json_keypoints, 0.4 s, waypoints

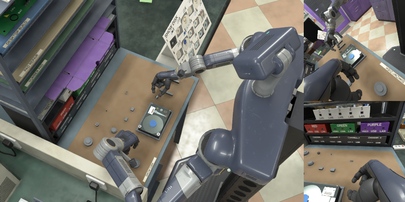R 423 -121 943, 8 63 -77, 99 -14 0, 9, tips 15 29 124, 15 64 125, 6 43 74, -10 40 66, -21 39 60. L 403 202 984, 0 0 -100, 18 98 0, 24, tips 15 -27 124, 24 -66 125, 7 -66 125, -10 -40 66, -21 -39 60. Base. Camera 129 654 2359, 18 -45 -88, -91 -42 3
{"right": {"points": [413.1, -196.1, 1036.2, 408.8, -118.9, 943.3, 437.7, -122.9, 943.2], "thumb": [14.7, 29.3, 124.2], "index": [15.1, 63.6, 125.4], "middle": [6.2, 43.5, 74.3], "ring": [-9.9, 40.3, 65.9], "little": [-21.4, 38.8, 59.7]}, "left": {"points": [403.5, 201.8, 1104.2, 407.1, 223.7, 984.2, 399.2, 180.4, 984.1], "thumb": [15.3, -27.3, 124.0], "index": [24.3, -66.4, 125.2], "middle": [6.6, -66.2, 124.7], "ring": [-9.8, -40.2, 66.0], "little": [-21.0, -38.9, 59.8]}, "base": [0.0, 0.0, 0.000]}

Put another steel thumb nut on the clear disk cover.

{"right": {"points": [413.4, -200.7, 992.6, 408.7, -122.5, 900.4, 438.1, -126.6, 900.3], "thumb": [14.5, 29.1, 124.5], "index": [14.8, 64.3, 125.5], "middle": [6.1, 43.3, 74.3], "little": [-21.5, 38.9, 59.6]}, "left": {"points": [403.6, 201.6, 1104.2, 407.2, 223.6, 984.2, 399.3, 180.3, 984.1], "thumb": [15.6, -26.7, 124.0], "index": [24.2, -66.3, 125.2], "middle": [6.3, -66.7, 124.7], "ring": [-9.9, -40.3, 65.2], "little": [-20.8, -38.8, 59.8]}, "base": [0.0, 0.1, 0.000]}
